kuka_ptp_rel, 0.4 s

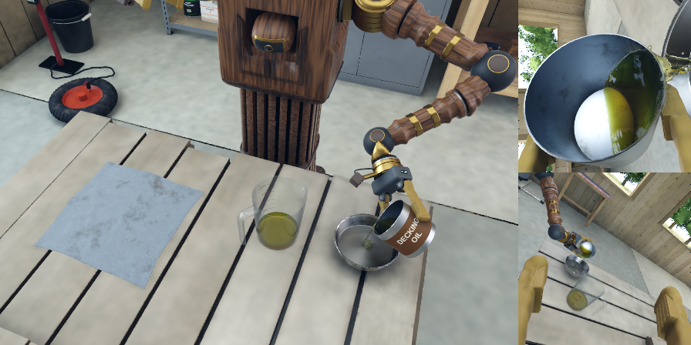R joints 139 89 65 131 -20 -42 105, 337 -184 1183, 21 96 -16, 91 -14 39, 100. L joints 66 73 80 122 -15 79 44, 498 432 865, 85 46 -26, -3 -44 -90, 91. Torso joints 341. Camera 1131 336 1624, -64 -24 -73, -35 94 0

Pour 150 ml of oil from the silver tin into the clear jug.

L: PTP_REL {A1 -0.14, A2 -1.60, A3 -1.21, A4 -0.43, A5 -2.47, A6 3.20, A7 -2.46}
L: GRIP(70.0)
